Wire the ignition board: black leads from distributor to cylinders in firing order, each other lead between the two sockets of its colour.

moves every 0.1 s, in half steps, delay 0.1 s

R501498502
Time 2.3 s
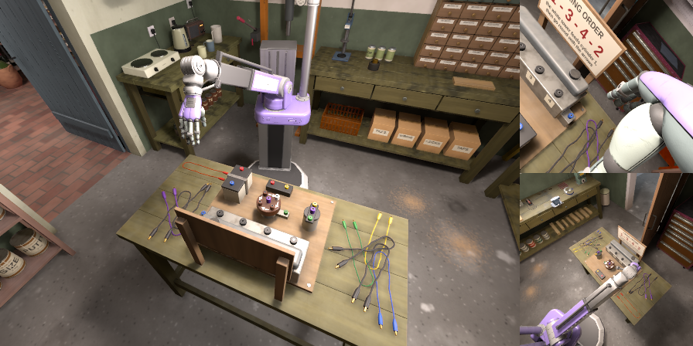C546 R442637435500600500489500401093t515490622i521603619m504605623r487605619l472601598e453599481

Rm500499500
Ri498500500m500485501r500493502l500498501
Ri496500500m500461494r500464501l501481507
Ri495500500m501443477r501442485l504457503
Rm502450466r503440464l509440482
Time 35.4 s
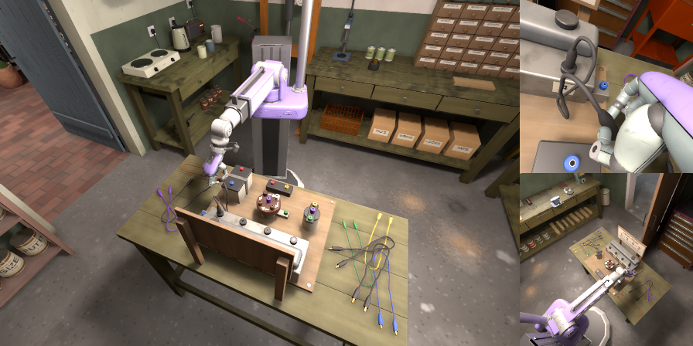C546 R457691420526596495430516430000t518535604i519560604m507533570r492528564l483531556e471640467

R566476454472486474500
R561480462474486473500
R558484467474484473500
R555490475476484472500
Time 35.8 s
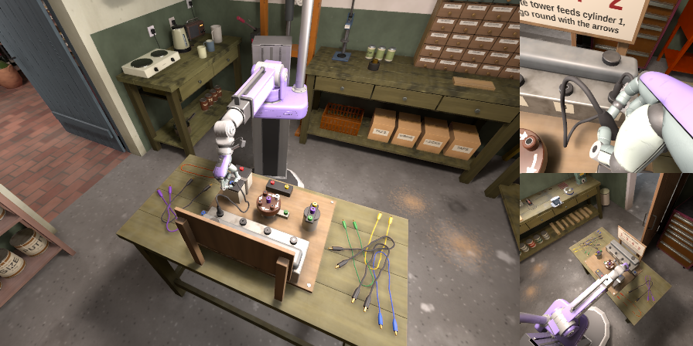C546 R472686409544588482441513420000t518535604i519560604m507533570r492528564l483531556e473640466

R551496482477486472500
R547500488477488470500
R545504495475488471500
R544508498475490471500
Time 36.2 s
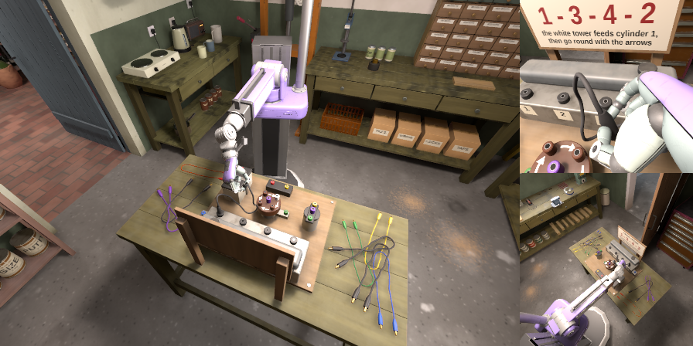C546 R485684404563573474453509412000t518535604i519560604m507533570r492528564l483531556e473646466

R542514498478492474500
R533528497485494482500
R522538497493498492500t501510494i502490495
R511526496t500506496i501494497
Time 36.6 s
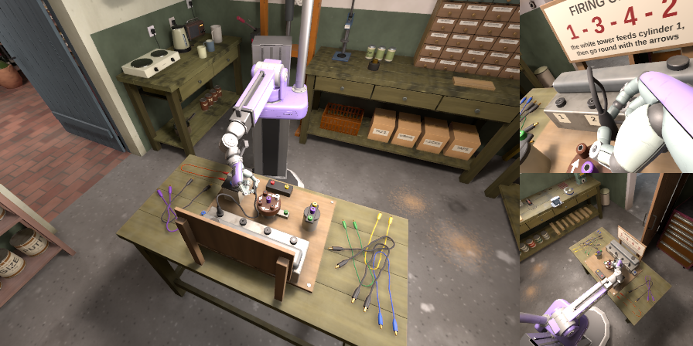C546 R494687403576556468459503409000t518535604i519560604m507533570r492528564l483531556e474657468

R504508499499500498500t500505497i501495498
hold
hold
hold
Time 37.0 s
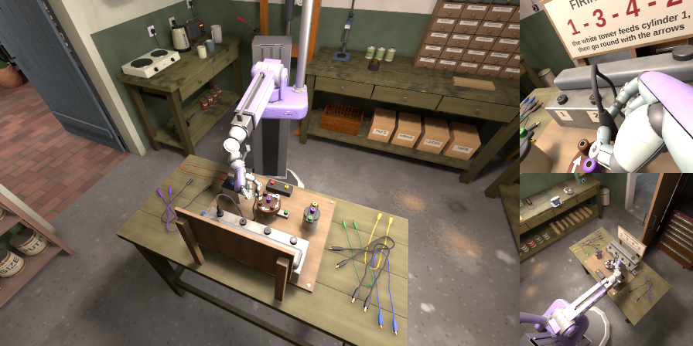C546 R496690402577554467459503409000t519535604i519561605m507533570r492528564l483531556e475661468

R508504497494500502500
R515510495488500502500
R513518495488500502500
R508522497492500503500
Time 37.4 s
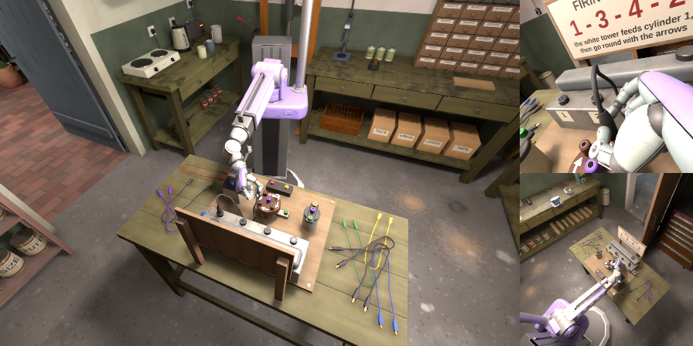C546 R497692401577554465460499409000t519535604i519561605m507533570r492528564l483531556e477663468

R504516501496500501500
hold
hold
hold
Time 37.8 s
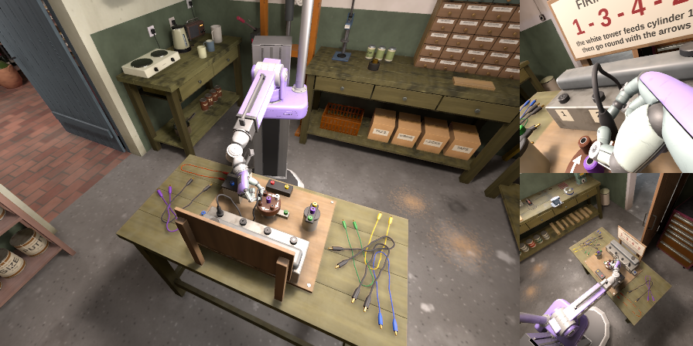C546 R498695401576553463459495409000t519535604i519561605m507533570r492528564l483531556e478667468

R499504503502500499500
R499508503504500501500
R498510501
R500510500
Rt498506497i501494497
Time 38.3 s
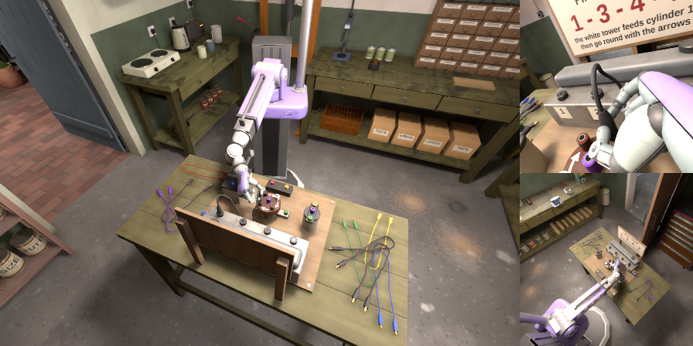C546 R498696401576554464459497409000t519535604i519561605m507533570r492528564l483531556e478667468

Rt498507496i501492496
Rt499509495i502491495
Rt499510495i502490495
R498500501t499512493i502488493
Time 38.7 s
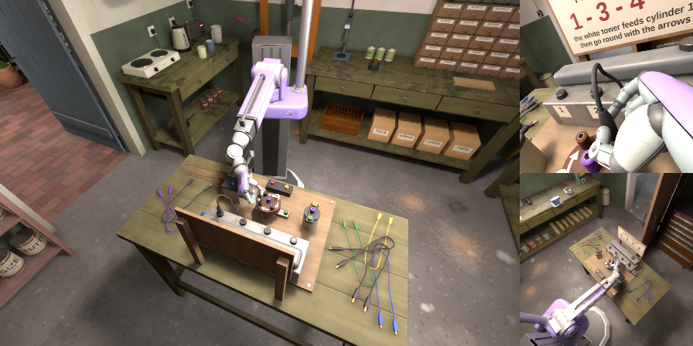C546 R498697401576554464459497409000t519535604i519561604m507533570r492528564l483531556e478668468

R498488501
R499478503
R499480503t500513492
Rt500510494i502490495
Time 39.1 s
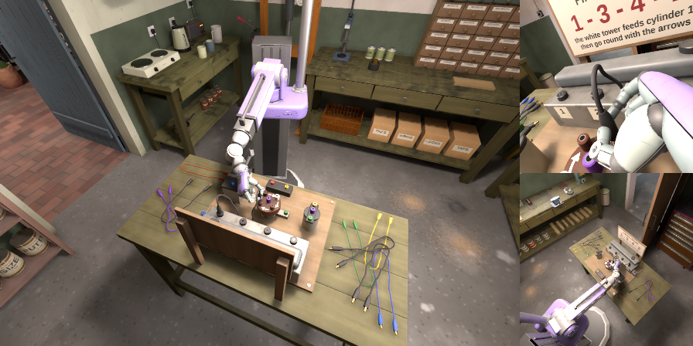C546 R498695401576554464459497409000t518535604i519560604m507533570r492528564l483531556e478666468

Rt500506496i501494497
R500498500t500505497i501495498
hold
hold
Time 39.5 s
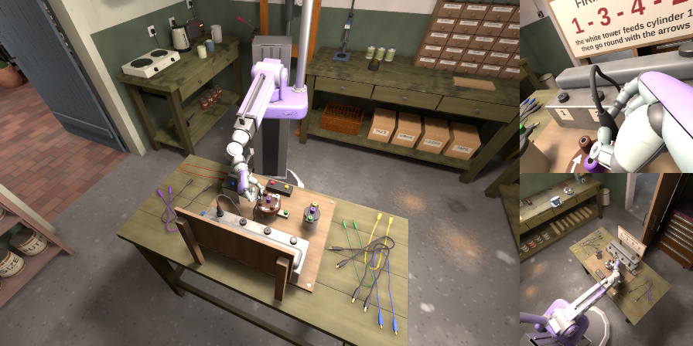C546 R498694401576554464459497409000t518535604i518561605m507533570r492528564l483531556e478665468

R500492500490500497500
R499490498483500495500
R499500496483498495500
R501510497488498496500
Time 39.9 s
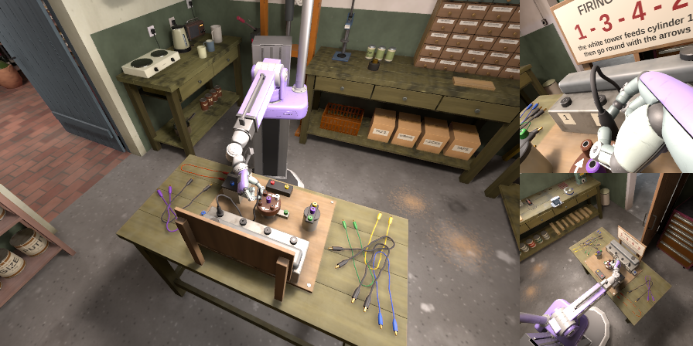C546 R498693400577551461459492409000t518535604i518561605m507533570r492528564l483531556e477667469

R500508500493500498500
hold
hold
hold
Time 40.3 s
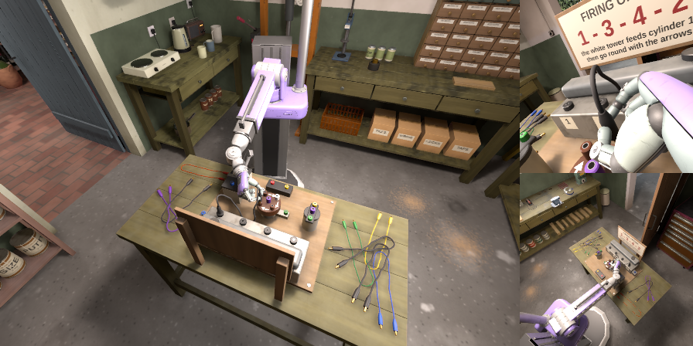C546 R499694400578547459460487409000t518535604i518561605m507533570r492528564l483531556e477670469

R500504500
R500508500503500501500
R500510500
R500512500i501494497
Rt499507496i501493496
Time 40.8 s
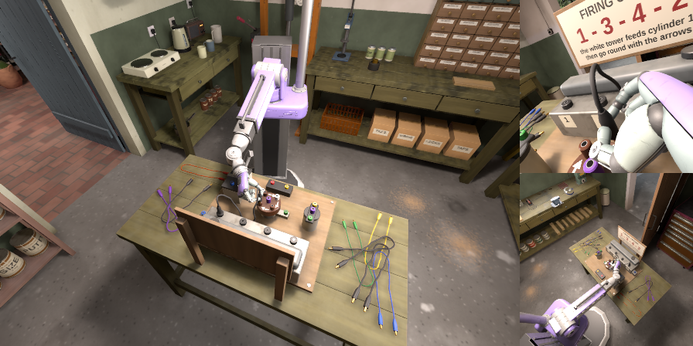C546 R499695400578548459460488409000t519535603i519561604m507533570r492528564l483531556e477671468

Rt499508496i501492496
Rt499510495i502491496
Ri502490495
R502506499t499512494i502488494
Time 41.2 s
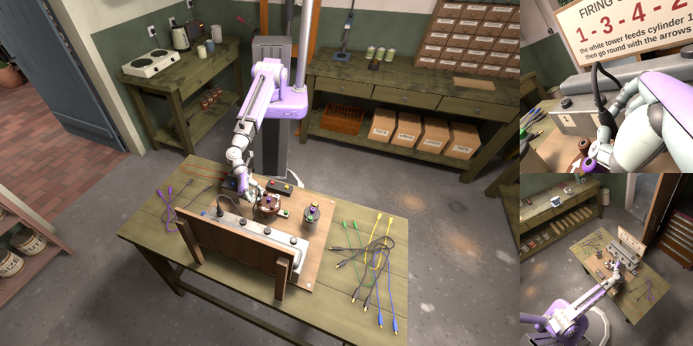C546 R498696400578548459460488409000t519535603i519561603m507533570r492528564l483531556e477671468

R500492500
R500478500
R500478500t500512493
Rt500508495i502492496
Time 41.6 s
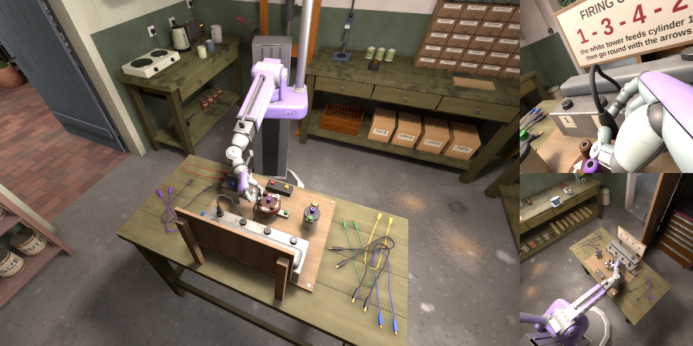C546 R499694400578548459460488409000t518535604i519561604m507533570r492528564l483531556e477669469

Rt500505497i501495498
hold
hold
hold
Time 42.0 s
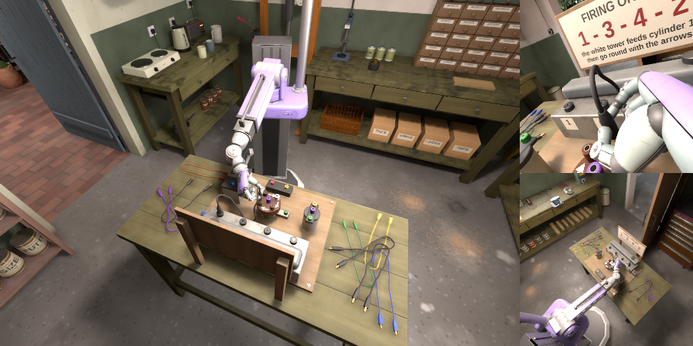C546 R499693400578548459460488409000t518535604i519561605m507533570r492528564l483531556e477668469

R500506500503500501500
R499512498505500502500
R499508498503500503500
hold
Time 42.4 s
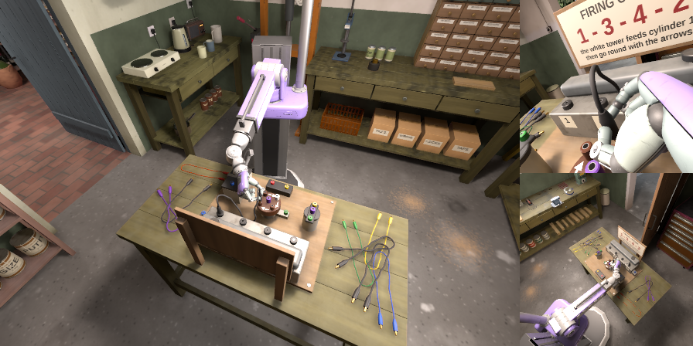C546 R499694399577549460460489409000t518535604i519561605m507533570r492528564l483531556e477669468

hold
R499498503504500499500
R499500503509500497500
R499500504511500496500
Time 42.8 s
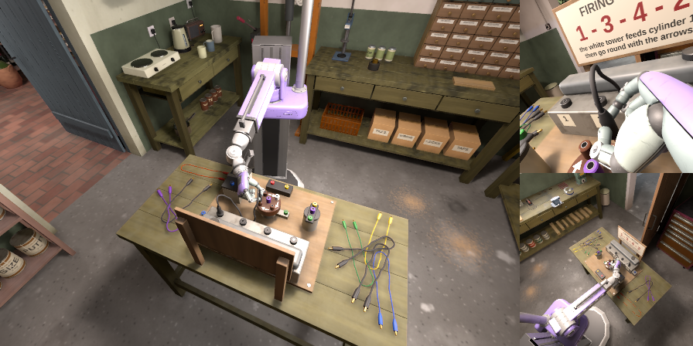C546 R499695399577550461460490409000t518535603i519561605m507533570r492528564l483531556e477669468

R499498504509500497500
hold
hold
hold
